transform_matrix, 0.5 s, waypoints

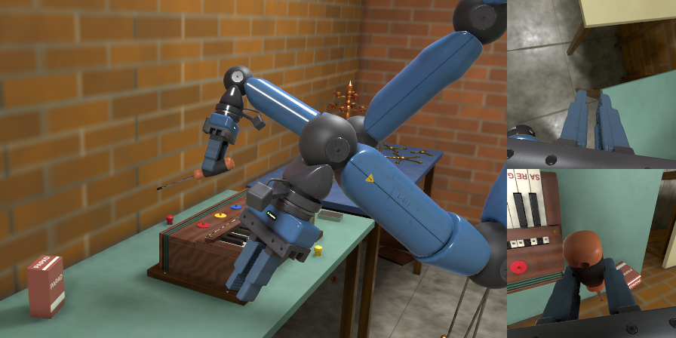R 645 -310 317, 27 35 -90, 26 87 42, 31. L 576 305 322, 46 8 -88, 58 -78 23, 15. Base. Camera 598 987 677, -4 -96 -27, -100 3 4
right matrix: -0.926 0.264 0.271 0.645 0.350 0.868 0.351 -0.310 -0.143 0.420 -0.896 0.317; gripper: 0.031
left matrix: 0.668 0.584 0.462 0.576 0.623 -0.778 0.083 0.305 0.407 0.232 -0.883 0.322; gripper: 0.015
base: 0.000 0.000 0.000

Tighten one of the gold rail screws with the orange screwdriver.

right matrix: -0.948 -0.022 0.318 0.645 0.048 0.977 0.210 -0.311 -0.315 0.214 -0.925 0.316; gripper: 0.000
left matrix: 0.667 0.584 0.462 0.576 0.623 -0.778 0.083 0.305 0.408 0.233 -0.883 0.322
